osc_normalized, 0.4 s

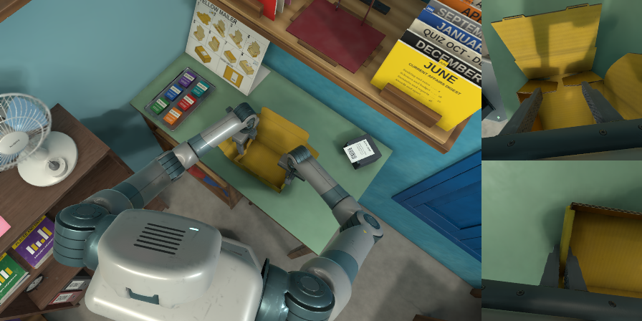R 552 -194 22, 0 0 -100, 30 95 0, 9. L 624 26 84, -1 -6 -100, 95 -31 1, 77. Base. Camera 90 -107 1369, 33 10 -94, 30 -96 0

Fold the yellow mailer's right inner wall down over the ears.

[0.000, 0.000, 0.000, 0.000, 0.000, 0.000, 0.90, -0.030, 0.013, 0.286, -0.027, 0.014, 0.223, 0.78, 0.000, 0.000, 0.000]
